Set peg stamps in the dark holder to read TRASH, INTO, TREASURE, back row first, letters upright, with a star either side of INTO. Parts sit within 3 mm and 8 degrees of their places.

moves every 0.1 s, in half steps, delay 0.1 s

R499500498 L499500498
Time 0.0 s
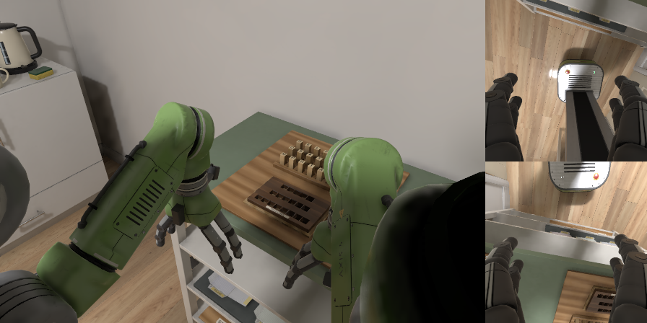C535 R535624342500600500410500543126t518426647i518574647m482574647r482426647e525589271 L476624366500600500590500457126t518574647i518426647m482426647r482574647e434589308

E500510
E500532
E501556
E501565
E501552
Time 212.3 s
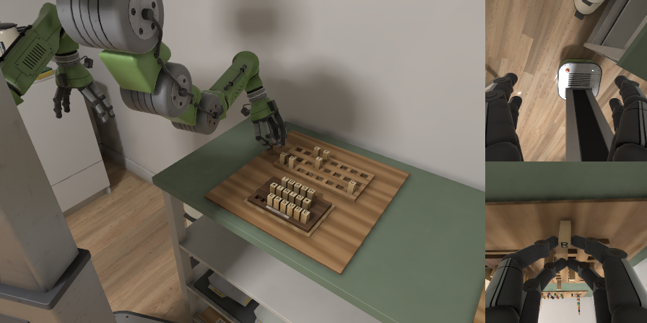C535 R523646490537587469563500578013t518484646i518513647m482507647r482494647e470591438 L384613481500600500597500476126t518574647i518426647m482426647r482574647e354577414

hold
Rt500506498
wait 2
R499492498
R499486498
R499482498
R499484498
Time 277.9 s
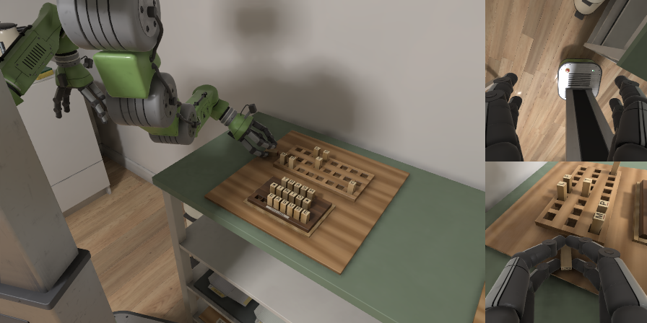C535 R518652492579557478473500404000t519493646i518506646m482514646r482486647e457595433 L383613481500600500597500476126t518574647i518426647m482426647r482574647e354577415

Rt500503498i500495497m500492497r500508497
Rt500501499i500498499m500495498r500505498
Rt500500499i500499499
R499496498
R499490498
R499466498t500502500
R499432498i500498499
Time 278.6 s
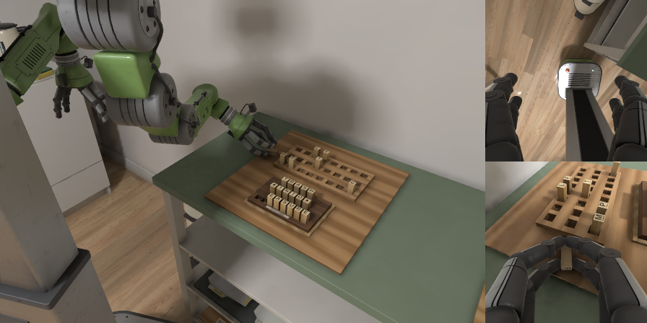C535 R518649492579557478473500404000t519492645i518506645m482514646r482486647e457595432 L383613481500600500597500476126t518574647i518426647m482426647r482574647e354577415

R499406498i500497499
R499398498
R501420497502508504500
R502458499503520512500
R504488500506530517500
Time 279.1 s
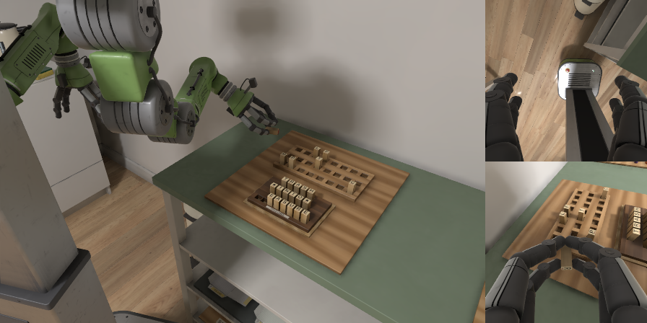C535 R518630492577560476470501405000t519493646i518506645m482514646r482486647e457593430 L383613480500600500597500476126t518574647i518426647m482426647r482574647e354577415

R506498499507534519500
R505500497509534520500
R504498494511534519500
R503496492513534518500
R503498492513534518500
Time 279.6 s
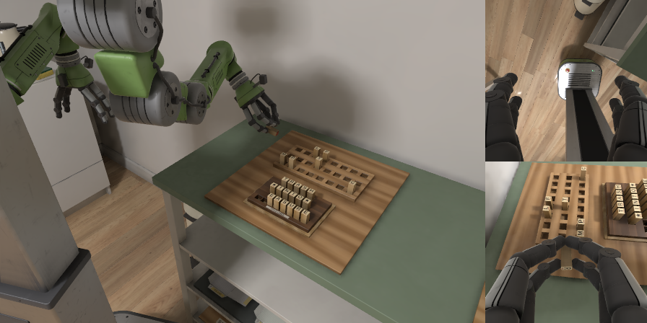C535 R519630491554574461441500419000t519493646i518506645m482514646r482486647e464584441 L384613481500600500597500476126t518574647i518426647m482426647r482574647e354578414

R502498495515532517500
R502500495515532517500
R502500495517534516500
R502500495518534514500
R499500494518532514500
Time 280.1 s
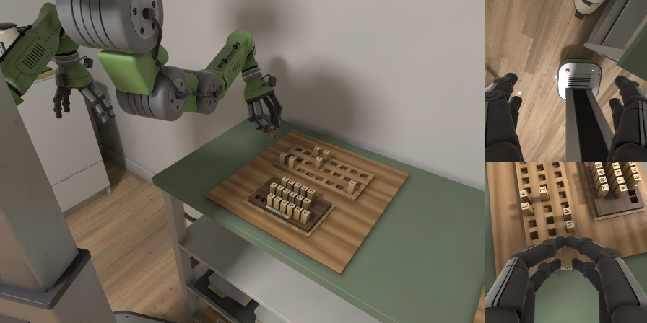C535 R519631491533585459422500437000t519493646i518506645m482514646r482486647e470581444 L384613481500600500597500476126t518574647i518426647m482426647r482574647e354578414

R498498492519532513500
R500498491519534511500
R498500492520534508500
R497500493521534508500
R497502493521532508500
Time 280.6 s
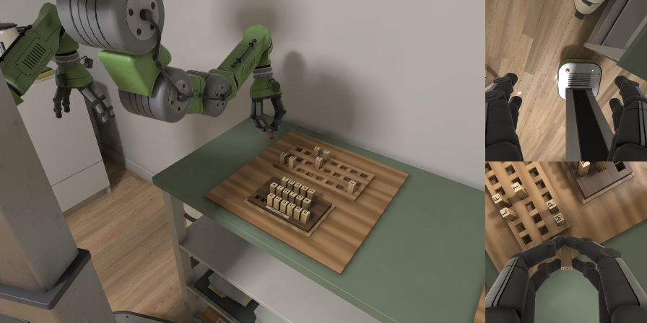C535 R518632489513594468407501463000t519493646i518506645m482514646r482486647e475581442 L384613480500600500597500476126t518574647i518426647m482426647r482574647e354577414

R497500493521532508500
R497500493520532506500
R497500493521534503500
R495502494521534503500
R495500494522532500500
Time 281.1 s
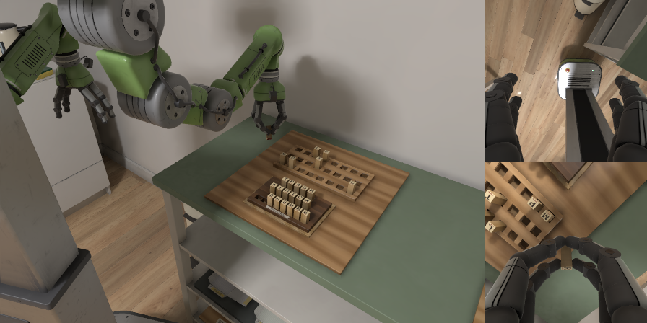C535 R517632489502599484400500492000t519493646i518506645m482514646r482486647e477586435 L384613480500600500597500476126t518574647i518426647m482426647r482574647e354577414

R493502494522532500500
R493502494521532499500
R493502494521534497500
R492502497522532496500
R492502497522532494500
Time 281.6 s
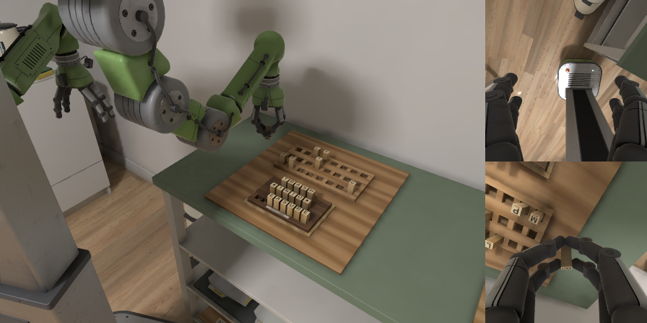C535 R516633488501600504402500521000t519493646i518506645m482514646r482486647e474595427 L384613480500600500597500476126t518574647i518426647m482426647r482574647e354577415

R492504497522534494500
R492502497521534492500
R492502497520534491500
R493502499519532489500
R492504502519532489500
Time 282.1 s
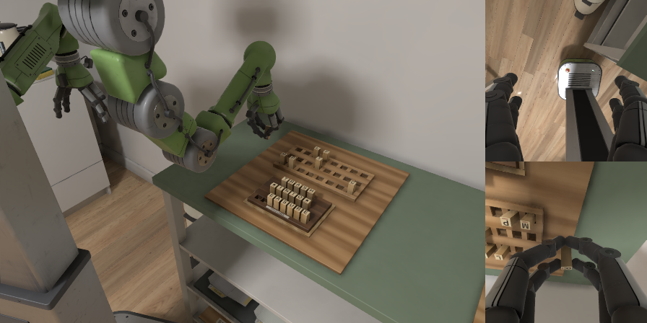C535 R515634489513597521414501551000t519493646i518506645m482514646r482486647e467603416 L384613480500600500597500476126t518574647i518426647m482426647r482574647e354577415

R491504500519532489500
R491502500518534487500
R492502502517534485500
R492504502516534483500
R494504501516532483500
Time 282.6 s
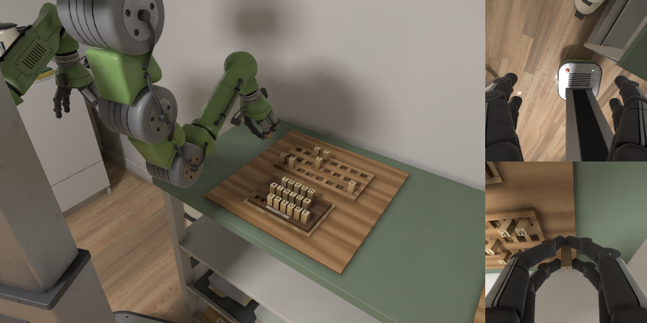C535 R513635490532590529432500573000t519493646i518506645m482514646r482486647e459606408 L384613480500600500597500476126t518574647i518426647m482426647r482574647e354577415

R495504503516532482500
R495504504513534481500
R495516503510528484500
R496534502
R497552499
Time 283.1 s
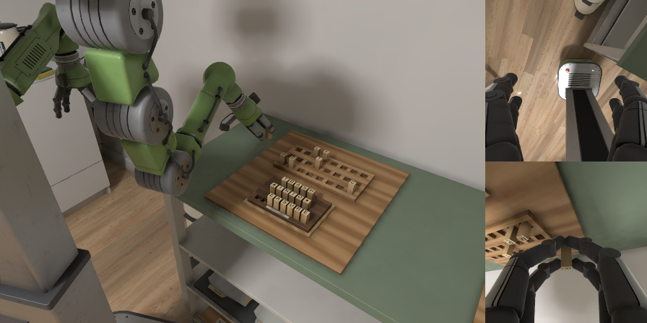C535 R513638491550582528451500587000t519493646i518506645m482514646r482486647e455608404 L383613480500600500597500476126t518574647i518426647m482426647r482574647e354577415

R499558498
R500546496
R500522496
R499504498
hold
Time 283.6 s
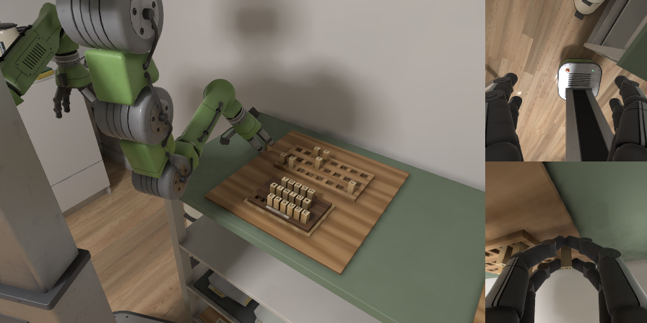C535 R513648490550582528451500587000t519493646i518506645m482514646r482486647e454608402 L384613480500600500597500476126t518574647i518426647m482426647r482574647e354577415

hold
hold
R507506492
R514512487
R512514488
R504510494
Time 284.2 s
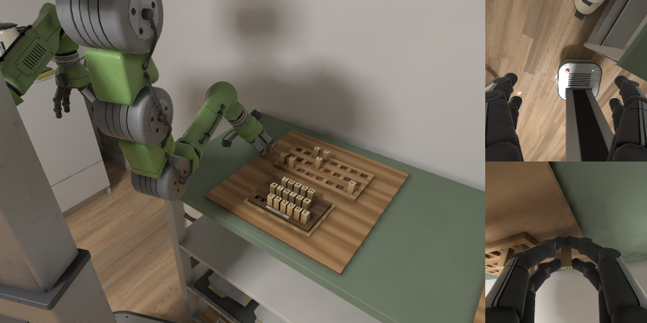C535 R515650489550582528451500587000t519493646i518506645m482514646r482486647e454609401 L383613481500600500597500476126t518574647i518426647m482426647r482574647e354578415

R498510496
R497506499
R499502498
hold
hold
hold
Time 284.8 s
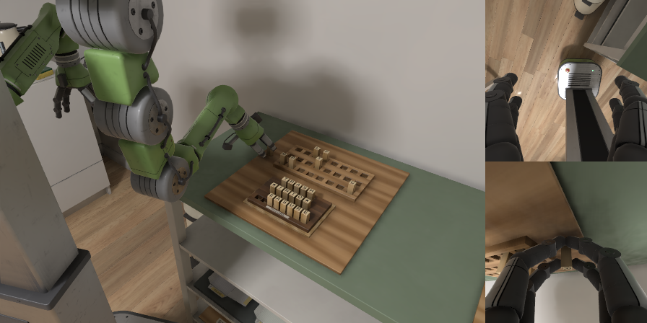C535 R515652489550582528451500587000t519493646i518506645m482514646r482486647e454609401 L383613481500600500597500476126t518574647i518426647m482426647r482574647e354578415

Rt500500499i500499499m500496498r500504498
Rt500494500i500506500m500501499r500499499
Rt500487501i500514501m500507500r500493500
Rt500486501i500516501m500508500r500492500
Ri500512501m500507501r500492501
Rr500496500
hold
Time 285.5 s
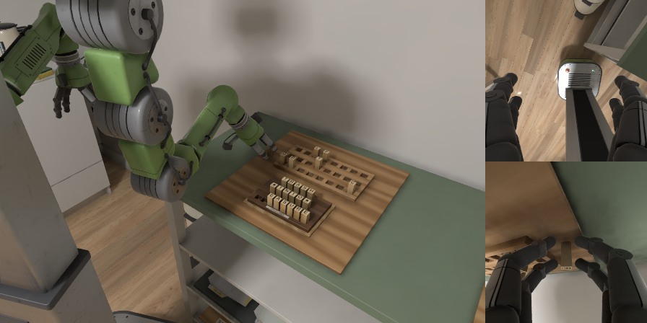C535 R515652489550582528451500587026t519478647i518520646m482522646r482479646e454609400 L383613480500600500597500476126t518574647i518426647m482426647r482574647e354577415

hold
R499494498
R499484498
R499472498
R500460500
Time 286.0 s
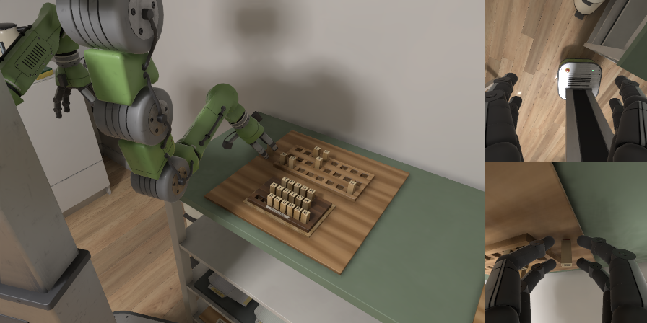C535 R515649489550582528451500587029t519477647i518523646m482523647r482477646e454609401 L383613481500600500597500476126t518574647i518426647m482426647r482574647e354577415

R499452498
R499446498
R499456498
R500476500
hold
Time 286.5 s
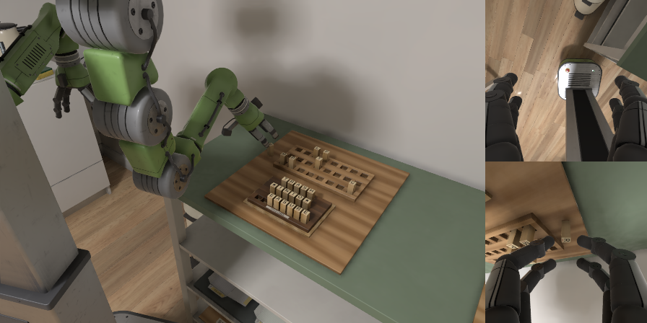C535 R515639489550582528451500587029t519477647i518523646m482523647r482477646e455608402 L383613480500600500597500476126t518574647i518426647m482426647r482574647e354577415

hold
hold
R527504514494500512500t500501500i500499500m500499500r500501500
R550508527490502520500t500504499i500495499m500494498r500505499
R544512523492502515500t500502500i500498500m500497500r500501500
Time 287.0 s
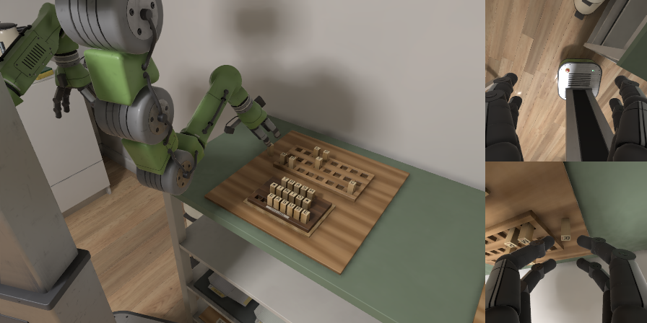C535 R518639491546585526451500587029t519478647i518522646m482523647r482477646e456608405 L383613480500600500597500476126t518574647i518426647m482426647r482574647e354578415

R517518507496500506500t500502500i500498500m500497500r500502500
R501520497t500505499i500492498m500492498r500508498
R497518495t500501500i500499500m500499500r500501500
R496518495t500505499i500493498m500493498r500506498
R498516496t500498500i500503501m500504501r500497501
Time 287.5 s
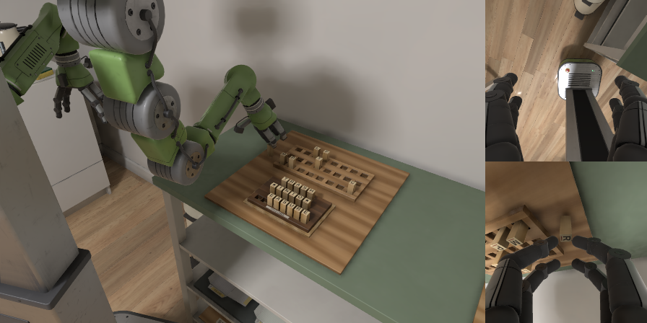C535 R522644493542588523452500587018t519482646i518516645m482516646r482483645e461606411 L384613480500600500597500476126t518574647i518426647m482426647r482574647e354577414

Rt500498501
Rr500497502
Ri500502501
hold
hold
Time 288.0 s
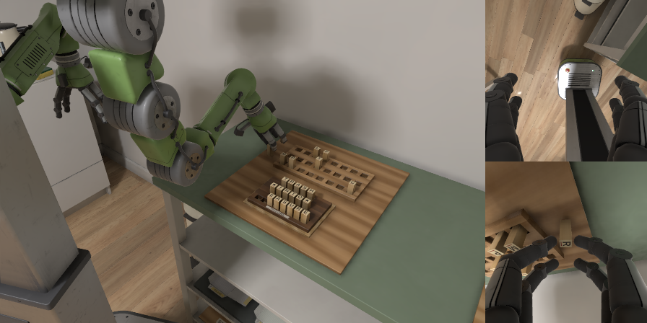C535 R522646493542588523452500587022t519481647i518519647m482519646r482481647e460606411 L384613481500600500597500476126t518574647i518426647m482426647r482574647e354577415

hold
R497500499t500506500i500495500m500496501r500505500
R497502499
Rt500506500i500495500m500495500r500506500
Rt500506500i500495500m500494500r500506500
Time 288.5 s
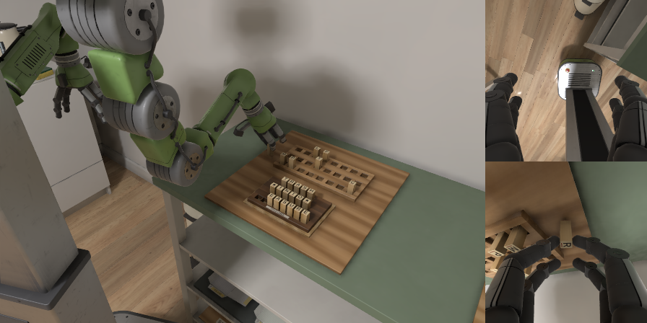C535 R522646493542588523452500587014t519485647i518516647m482516647r482485647e460606411 L384613480500600500597500476126t518574647i518426647m482426647r482574647e354577415

Rt500501500i500499500m500494500r500506500
Rt500500499m500494499r500506499
Rm500494500r500506500
Rm500494500r500505500
Ri500497499m500497500r500502500
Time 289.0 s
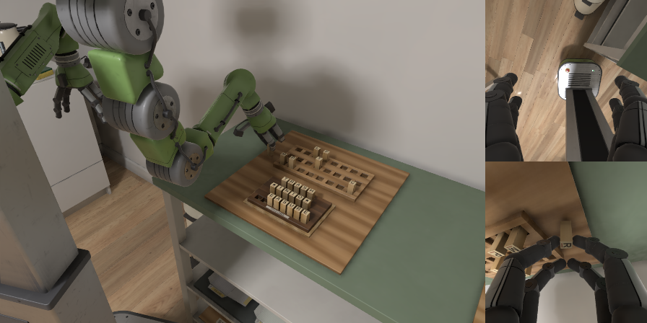C535 R522646493542588523452500587014t519486647i518516647m482508647r482493647e460606411 L383613480500600500597500476126t518574647i518426647m482426647r482574647e354578415

Rt500505498i500492497m500496497r500504497
Rt500507497i500489496m500493495r500508495
Rm500493496
Rt500507498i500491497r500507497
hold
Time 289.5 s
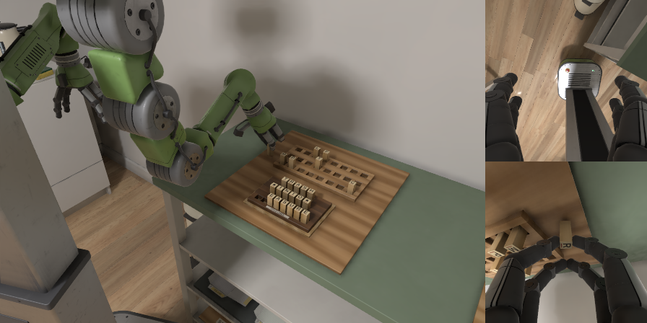C535 R522646493542588523452500587012t519486646i518514647m482507646r482495646e460606411 L384613480500600500597500476126t518574647i518426647m482426647r482574647e354577415

hold
R499496498
R499486498
R499470498
R499446498
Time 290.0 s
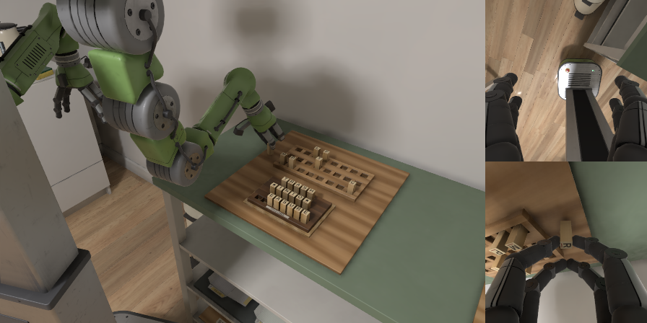C535 R522644493542588523451500587012t519487647i518514647m482507646r482494646e461606411 L384613481500600500597500476126t518574647i518426647m482426647r482574647e354577415

R499432498500502500500
R501444488500510500500
R501466479500518500500
R501482473500522500500
R502484472500524500500
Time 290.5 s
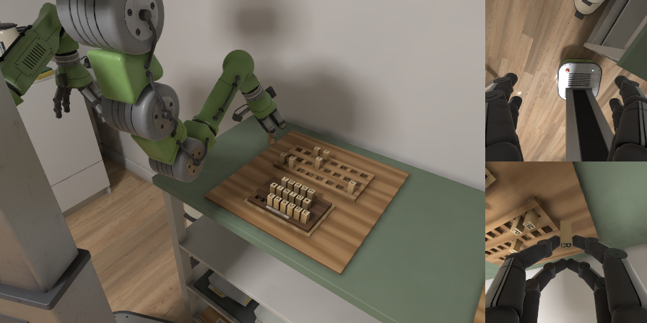C535 R522633489545587519461500592012t519487647i518514647m482507646r482494646e461605413 L383613480500600500597500476126t518574647i518426647m482426647r482574647e354577415

R503490463500524500500
R503494454500524500500
R502498448498524501500
R504496447500524500500
R501498446500526500500
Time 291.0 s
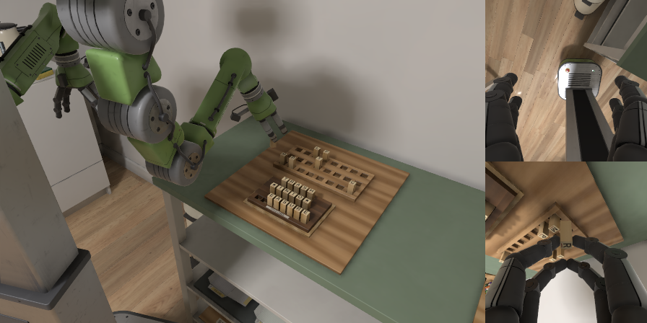C535 R523631479547588511479500598012t519487647i518514647m482507646r482494646e460605410 L384613480500600500597500476126t518574647i518426647m482426647r482574647e354577415

R501498446500524500500
R499500447498524501500
R499498447497524499500
R497498448499524498500
R497500448500524500500
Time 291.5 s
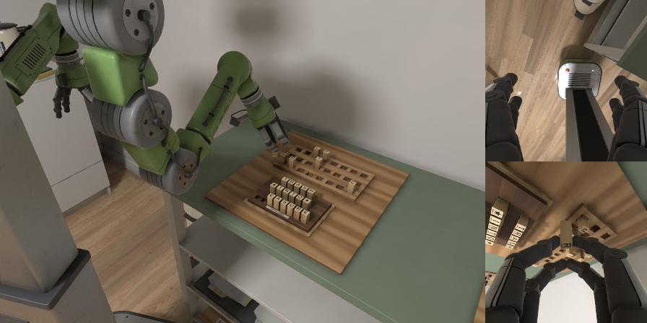C535 R523631466549587500500500600012t519487647i518514647m482507646r482494646e458606405 L384613480500600500597500476126t518574647i518426647m482426647r482574647e354577415

R497500448500524500500
R495500447498524501500
R491498449500524500500
R489498450500524500500
R489498450500524500500
